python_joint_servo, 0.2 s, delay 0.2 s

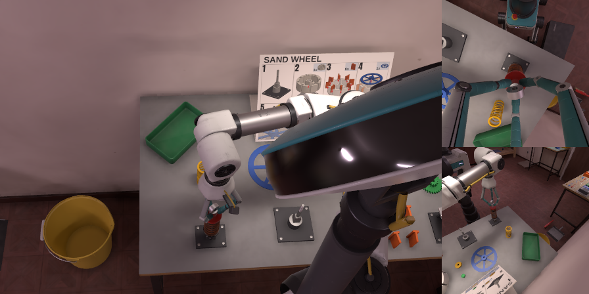R joints 103 31 -83 116 -77 97 -160, 373 -22 202, -1 0 -100, 41 91 0, 16, tips 0 -14 199, 13 7 199, -12 8 199. Torso joints 312. Base. Camera -70 229 1415, 44 -25 -87, -40 -91 6
arm.servo_j([1.806, 0.540, -1.447, 2.018, -1.345, 1.697, -2.784])
arm.gripper.move(0.016)
arm.move_thumb(0.000, -0.014, 0.199)
arm.move_index(0.013, 0.007, 0.199)
arm.move_middle(-0.012, 0.008, 0.199)
torso.move(0.312)
base.move(0.000, 0.000, 0.000)

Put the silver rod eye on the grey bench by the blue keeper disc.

arm.servo_j([1.832, 0.640, -1.421, 1.996, -1.317, 1.744, -2.782])
arm.gripper.move(0.002)
arm.move_thumb(0.000, 0.001, 0.194)
arm.move_index(-0.008, -0.003, 0.190)
arm.move_middle(0.006, -0.005, 0.191)
